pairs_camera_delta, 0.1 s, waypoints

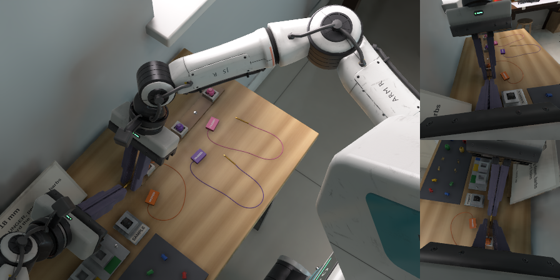R -163 83 926, -28 69 67, -80 -55 23, 16. L -187 108 906, 44 -28 85, 80 55 -23, 2. Base. Camera 907, 2 -43 -90

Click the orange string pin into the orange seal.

R: position x=+0 y=-1 z=+0 rotation rx=-0.1 ry=+0.5 rz=-0.2 grip=-16 | L: position x=+0 y=-1 z=+1 grip=-2 | base forward=+0 left=+0 turn_left=+0.0
